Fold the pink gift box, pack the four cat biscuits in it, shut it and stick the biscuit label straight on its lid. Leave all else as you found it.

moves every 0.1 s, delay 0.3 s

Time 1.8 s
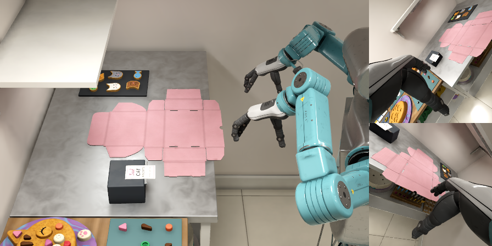C538 R569745610500600500405500531096t515488623i521606624m504606625e623722665 L550713507500600500595500469096t515512623i521394624m504394625e572691430

hold
B501497502
B503488507
B506476515
B509465522
B512455527
B514448531
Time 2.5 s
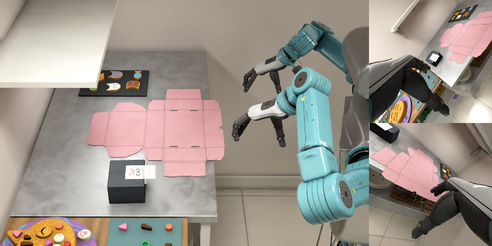C538 R567745613500600500404500528096t515488623i521606624m504606625e620721669 L551713509500600500596500471096t515512623i521394624m504394625e574691434

B515443535
B516440537
B517439537
B517441536
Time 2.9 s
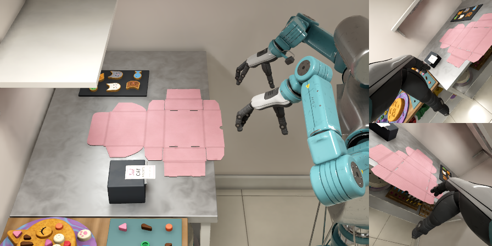C538 R561745628500600500402500519096t515488623i521606624m504606625e608721688 L554713523500600500598500481096t515512623i521394624m504394625e585691450

B515446534
B513452530
B510461524
B508471518
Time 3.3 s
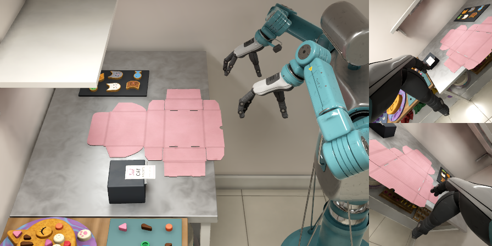C538 R551745644500600500400500508096t515488623i521606624m504606625e591722709 L556713539500600500600500492096t515512623i521394624m504394625e595691469

B505482512
B502493505
hold
hold
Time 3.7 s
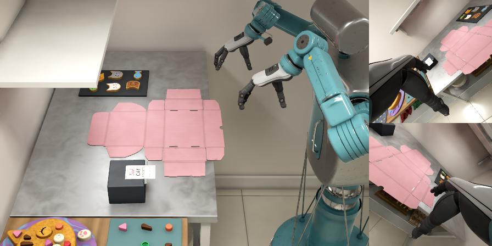C538 R545745652500600500400500502096t515488623i521606624m504606625e581722720 L557713547500600500600500498096t515512623i521394624m504394625e600691480

hold
hold
hold
hold
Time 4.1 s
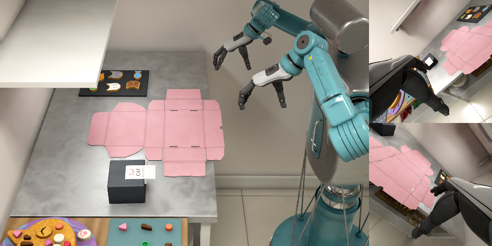C538 R545745652500600500400500502096t515488623i521606624m504606625e581722719 L557713547500600500600500498096t515512623i521394624m504394625e600691480

R500499500 L500499500
R501494500e498502497 L501494500e490503501
R501485500e497502494 L502485500e481503503
R501478499500500501500e498497492 L501479500e479499506
R501477500e499494492 L501477500e481496507
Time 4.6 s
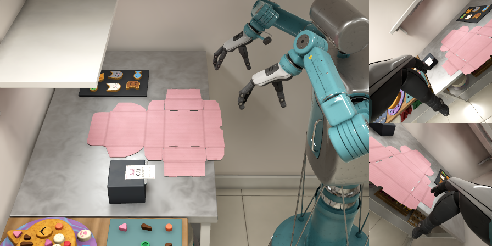C538 R545743652500600500400500502096t515488623i521606624m504606625e581722719 L557711547500600500600500498096t515512623i521394624m504394625e598691480

R500479500e500494492 L500480500e484496508
R498486500500500499500e501497493 L498486500e486498507
Re499504494 L497494500e487504507
R499500500 Le491506504
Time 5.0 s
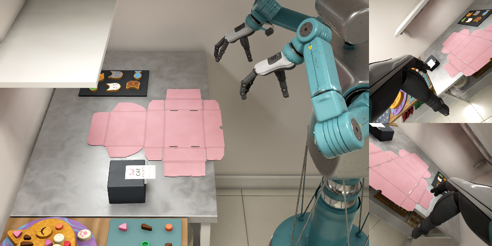C538 R545734652499600500400499502096t515488623i521606624m504606625e580720716 L558702547500600500600500498096t515512623i521394624m504394625e590690483

hold
hold
hold
R484513504500500499500e506499506 L486517504e503503498
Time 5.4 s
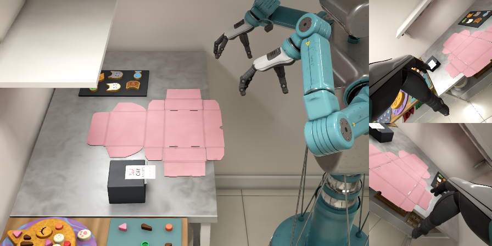C538 R545733652500600500400500502096t515488623i521606624m504606625e580721714 L556701547500600500600500498096t515512623i521394624m504394625e586692485

R467528508e511498511 L471535508500500499500e503506496
R457536511500500498500e509505509 L462544510e497512499
R454538512 L459547511500499499500e488519503
R453539512500499499500e501512499 L458550511e484522507
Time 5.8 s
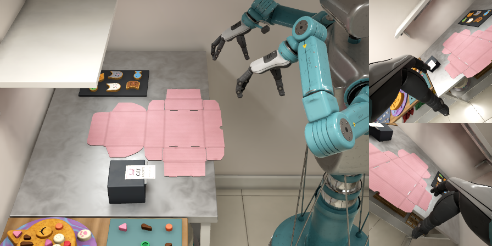C538 R538739653501600500400501502096t515488623i521606624m504606625e583720716 L551708549501600500600499498096t515512623i521394624m504394625e587693484

R452540512500499499500e496521491 L458550511500500499500
R453540512500500499500 L459550511
R454540511500500499500 L459551511501500499500
R456536510500499499500 L458550511
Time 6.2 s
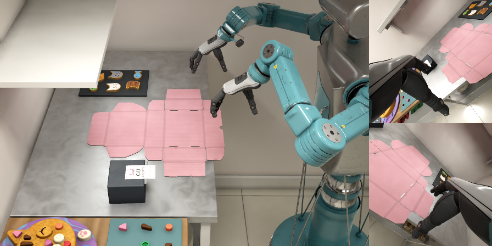C538 R516757659505600500400505501096t515488623i521606624m504606625e582726715 L531731554504600499600496498096t515512623i521394624m504394625e581701487

R461534509 L458550511500499500500
R470525507 L458550511500499500500
R480516505500500500500 L459550512500500499500
R490508502 L461547511
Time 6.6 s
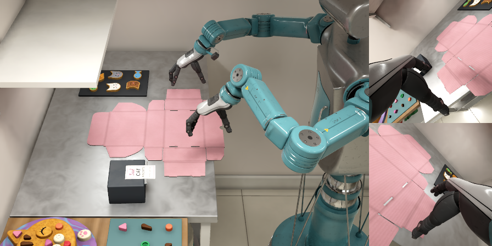C538 R500771662507600500400507500096t515488623i521606624m504606625e578733707 L516750557505600500600495499096t515512623i521394624m504394625e573712494

L465543509500499500500
R500500500500500501500 L474532507
L483521505
L491510502
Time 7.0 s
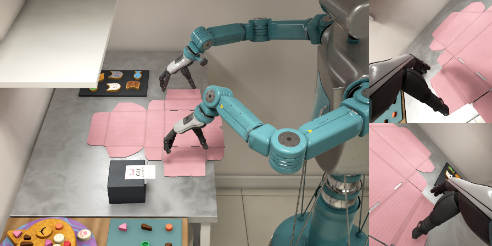C538 R495775663508600500400508500096t515488623i521606624m504606625e576734704 L499770562507600500600493499096t515512623i521394624m504394625e567721504

hold
hold
hold
R496510500 L498511500
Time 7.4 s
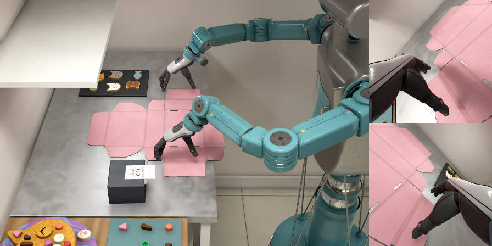C538 R495775663507600500400507500096t515488623i521606624m504606625e576734705 L495775563507600500600493500096t515512623i521394624m504394625e565724508

R493520499500499500500 L496521501500499500500
R496523498 L498523502
R501518497 L502517504
R505510494 L505509506
R508505491 L509505507
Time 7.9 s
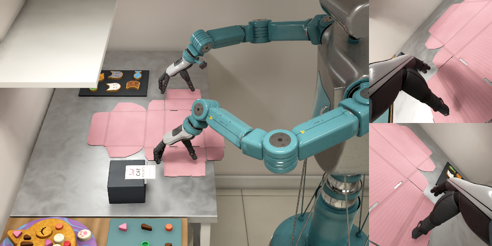C538 R493781663507600500400507499096t515488623i521606624m504606625e576737703 L494781563507600500600493501096t515512623i521394624m504394625e565727509

R514505487 L514505499e504498491
R521504484m501497501 L520504488m501504501
R526504481m502495502e505502505 L525504481m501506502
R528504479 L527504479m500506502
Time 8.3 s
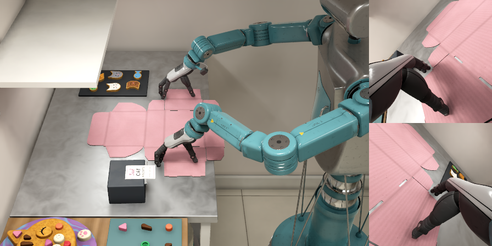C538 R495783660505600500400505500096t515488623i521606624m503609624e577739703 L496783565505600500600495501096t515512623i521394624m503390624e566728508

R526504481m501494502 L524504481m500507502
R522504485m501493501 L520504484500500497500m499507502
R515504490 L515504488m499507502
R510504493m501493501 L510504492m499507501
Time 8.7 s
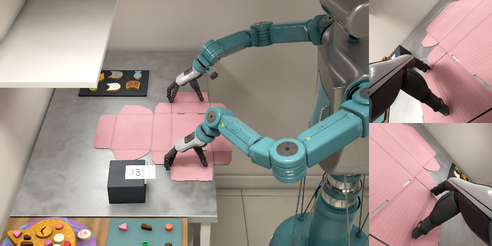C538 R506783653504600500400504500096t515488623i521606624m504610625e579740705 L506783558504600500600496500096t515512623i521394624m505390625e572727498

R506504496m501493502 L506504495m499507501
Ri501499501 Lm498507501
hold
hold
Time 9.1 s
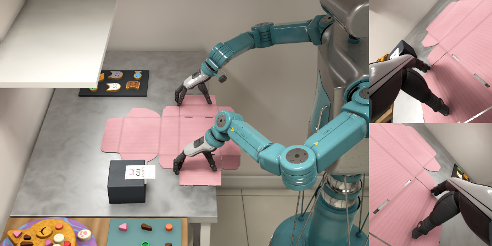C538 R511783649505600500400505500096t515488623i521606624m504607625e580741705 L511783555505600500600495500096t515512623i521394624m505393625e575727494

Lm499506502
Ri500501500
R500499501t500504501i500495501m500494500 L500498499t500496501i500504501m500507500
R495483503499501497500t500510502i500490501m500490500 L498481499499501498500t500490501i500510501m500511500
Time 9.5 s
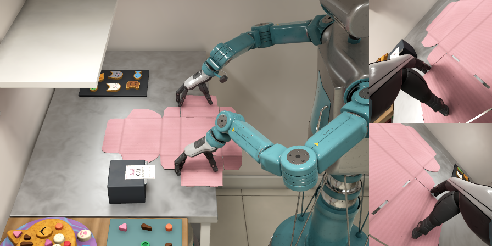C538 R511783649505600500400505500096t515488623i522604625m504606625e579741705 L511783554505600500600495500096t515512623i521394624m504394625e575727494

R488470505495503497500t500508501i500493501m499489500 L499468503499506500500t500492501i500512501m500511500
R483470505486506495500t500506501i500496500m500496500 L506472514497516504500t500494500i500505500m500505500
R480480506478509493500t500504500i500497500m500496500 L512485523496525506500t500495500i500504500m500503500e500491498
R479488506474510492500 L514495527495529507500t500493501i500503501
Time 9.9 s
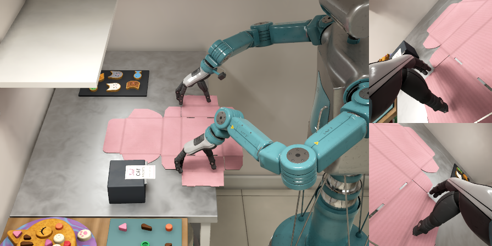C538 R509777650507600497400507501085t515496625i521596626m504596626e578738705 L511776555505600499600495496084t515504624i521404625m504405625e575724493

R480493505473511492500t500503500i500498500 L515500526495529507500t500498500i500501500
R481494504473511493500t500501500i499500500 L515501527495529507500t500496500i500502500m500501500
R482495504474511493500t500507500i499495500m500497499 L515501526495529508500t500491500i500505500m500503500
R482496505474512492500t500501500i500499500m500500499 L516501526496529508500t500501500i500499500m501500500
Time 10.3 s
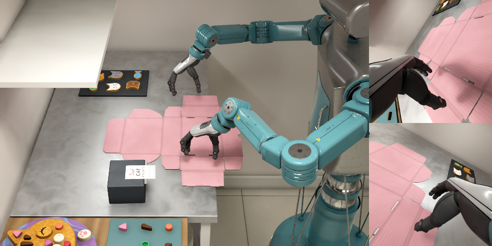C538 R499770650516588456403524511077t515500625i521593626m504592626e577738705 L517772566492599491588503453075t515498625i521408626m504407625e575722493

R482497503474512492500t500505500i500498500m500498500e497505493 L516501526496529507500i500498500m500499500e497497503
R482500501474511493500t500498499i500502499m500502500e497506491 L515502526495529507500e495495505
R483504500474511493500 L515502526495529508500e494495506
R484510497473511492500 L515502526495529507500
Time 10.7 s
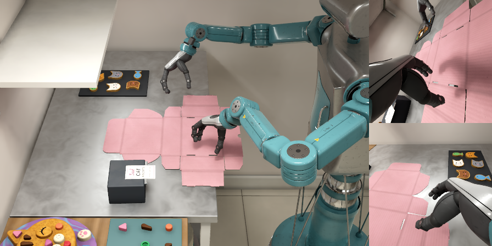C538 R492767651515562423410540515071t515504625i521591626m504591625e576740702 L523773578476597491559507420074t515497625i521408626m504408625e574722494

R484514495474511493500t500498500i500501500 L515503524495529507500
R486516494477511493500 L516509522496526507500
R489515494481509494500 L516515517497520505500
R492511495486506496500 L512518509499511502500
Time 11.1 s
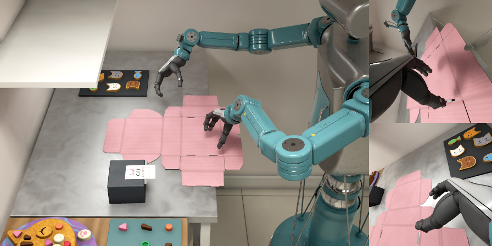C538 R484770648507527404417555510076t515501624i521592625m504592625e575745695 L528774589462593497520505402076t515499625i521408626m504408625e571720498

R495507496492504498500 L506516502
R498503498497502499500 L503510499500500500500
hold
R500500500500500500500 L500500500
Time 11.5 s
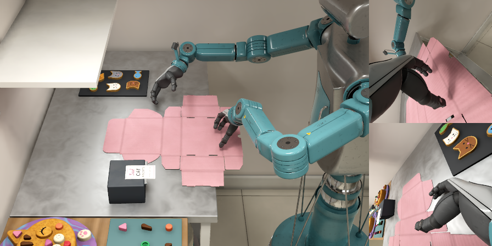C538 R481773646500509400421561506076t515501624i521593625m504592625e573748689 L533780593459591501505504400076t515499625i521408626m504408625e570723500

hold
L500502500
L500506502
L500509503500501500500
L500509501
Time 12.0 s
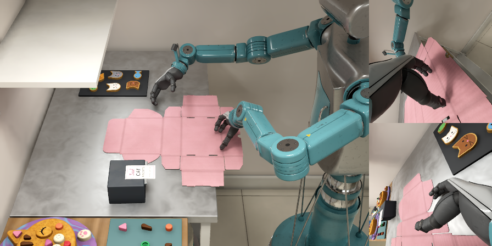C538 R481773646499508400421562506076t515501624i521593625m504592625e573748688 L533781592459591501506503400076t515499625i521408626m504408625e570724500

L500507500
L499506500
R500501497 L499505500
R501500487
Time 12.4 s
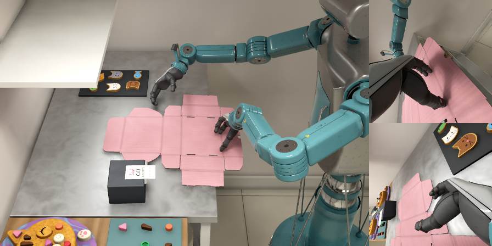C538 R481773646499509400421562506076t515501624i521593625m504592625e573748688 L533784593459591501505503400076t515499625i521408626m504408625e570726500

R501500475
R500500465
R499500464 L500500500
R499500473 L500497500
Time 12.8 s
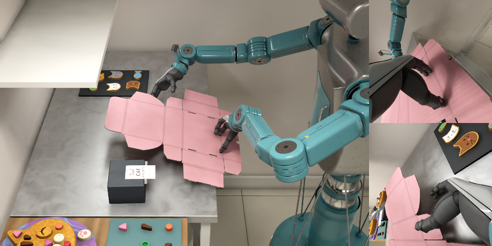C538 R481773643499509400421562506076t515501624i521593625m504592625e574750688 L533785593459591501505503400076t515499625i521408626m504408625e570726501

R500500484 L494492500500500501500
L481486500500501503500
L469483501501503506500
L460488501501504511500e494489507
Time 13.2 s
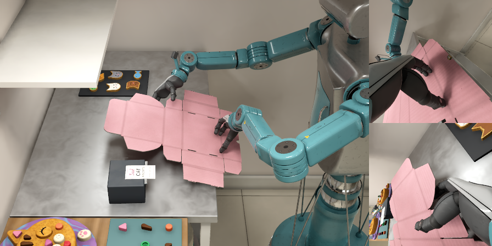C538 R481773630499509400421562506076t515501624i521593625m504592625e574752683 L533784593459591501505503400076t515499625i521408626m504408625e569725501

R499500500 L461497500500505513500
Ri501499500 L473510500500504510500
L486518500500502506500
L495519500
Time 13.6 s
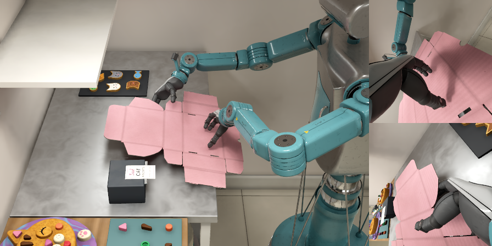C538 R481773629499509400421562506076t515501624i521593625m504592625e574753683 L516779593447585504499503400076t515499625i521408626m504408625e567721503

R499495501501498502500 L498517499t500498500m500501500
R497485502502493506500i500498501 L499514499t501493501i501502500m500502500
R499476502503488510500 Lt502491501i502503501m500503500
R507472502504485512500i501497501 Lt503492501m500502500
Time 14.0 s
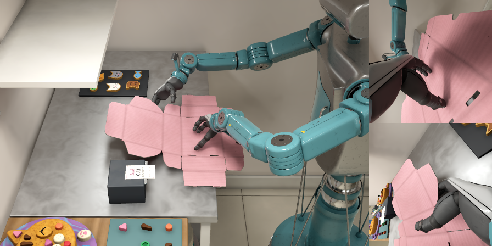C538 R481773629500509400421562506077t515501624i521594625m504592625e573752683 L513783594442581505496504400077t514500624i520408626m504408625e567725505

R517472503506484512500 Lt504494501
R525473504506483513500i501496500e505495519 Li503502500
R530476503506483514500 Lm500499500
R535481502506484514500
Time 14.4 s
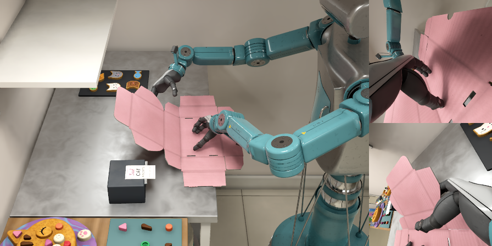C538 R484764630516515402413550494077t515501624i521594625m504592625e571747684 L512783594441581506497505400074t511498624i518408626m504410625e567726504

R538487502506487514500i501497501 Lt504496500
R539493501506490514500i501497501m500499501
R538499500506492512500m500498501 Lt504497501i503501501
R534503500506493511500 Lt504498501m500499500
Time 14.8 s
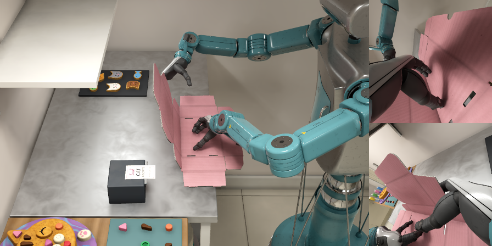C538 R501754632534531411408530476077t515501624i521592625m504594625e576749694 L512783594441581505497504400074t511498624i518408625m504409625e567726505

R527505500505494509500i500499500m500496500 Li503501500
R518505500503496506500i499502499m500495500
R509504500501498503500 Lt504494500i503504500m500501500
R503502500m500495500
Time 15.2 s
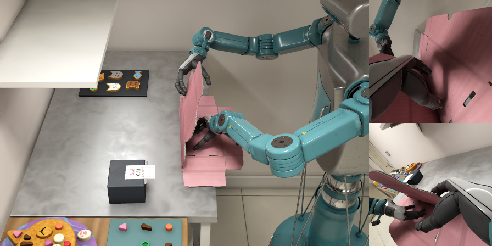C538 R516755632535545418406516469076t515501624i522590626m504595626e586753703 L512783594441581506497505400075t511498624i518408626m504409625e567726505

R495500500499500498500 Lt504495501i503503501
R482496500497502494500 Lt504497501i503502501
R476494500496503492500 Lt504498501m500499500
R484497500 Li503501500
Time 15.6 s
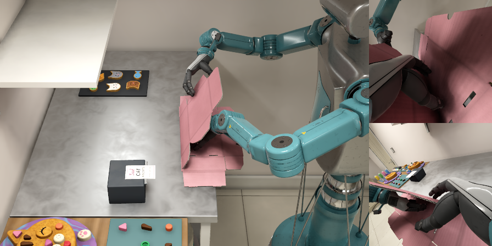C538 R518756632536546419407514467076t515501624i521592625m504592625e587754704 L512784594441581506497505400074t511498624i518408625m504409625e567726505

R494500500499501498500 Lt504499500
hold
Rm500499500
Rm499500499
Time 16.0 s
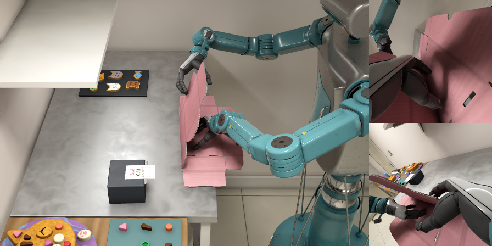C538 R512753632536541416407520469075t515501624i521592625m504591625e583752700 L512784594441581506497504400075t511498624i518408625m504409625e567726505

hold
R498502500m499500500 Lt504499501i503500501m500499500
hold
R498502500m500500501
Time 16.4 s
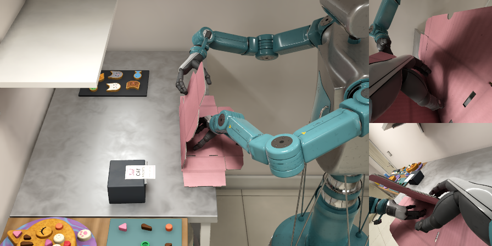C538 R512754632536540416407520469076t515501624i521592625m504591625e583752701 L512784594441581506497505400075t511499624i518408625m504409625e567726505

hold
Lt504498500i503501500m500501500
R497501500500500499500 Lt504495501i503503501
R478504501497505492500
R455509502492510484500 Lt504497501i503502501
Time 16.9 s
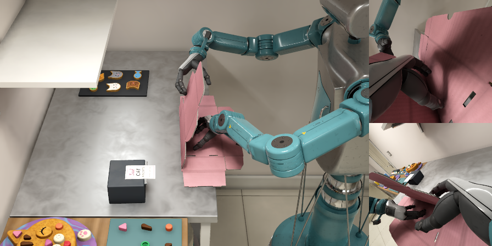C538 R511754632536540416407520470076t515501624i521592625m504592625e583752700 L512784594441581506497505400075t511498624i518408625m504408625e567726505

R444519506490516480500 Lt504497500i503502500
R447528510492521480500 Lt504494500i503504500m500501500
R463525518503513491500 L500511498498500494500
R480517525516498505500m500500499 L499511499498500490500t504495501i503503501
